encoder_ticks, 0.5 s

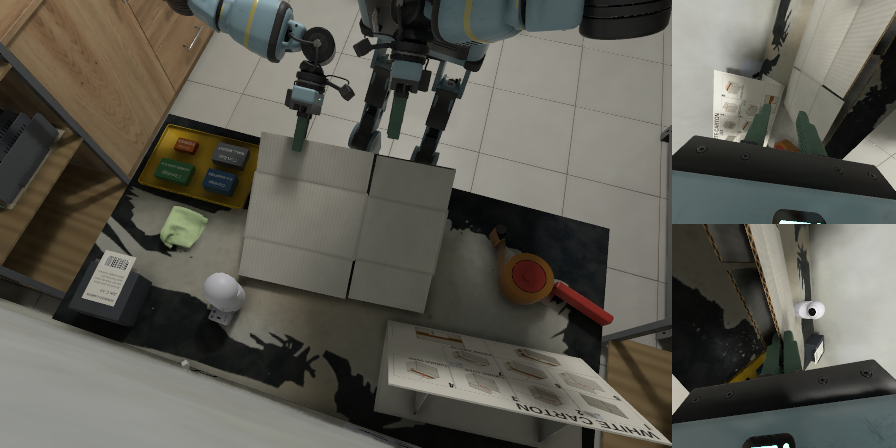R joints 103 40 -107 136 14 -85 6, 466 -119 933, 80 11 -59, 58 14 81, 3. L joints 147 15 -113 133 69 -87 46, 431 80 1061, 71 16 -69, -65 -23 -72, 36. Torso joints 441. Base. Camera 901 201 1727, -35 -19 -92, -43 90 -2
3222,2500,829,3596,2206,1082,2117,3,3722,2222,761,3563,2831,1058,2566,36,441,0,0,2048

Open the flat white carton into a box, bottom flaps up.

3379,2482,961,3509,2604,1113,1976,0,3725,2222,764,3563,2835,1056,2564,36,440,0,0,2048
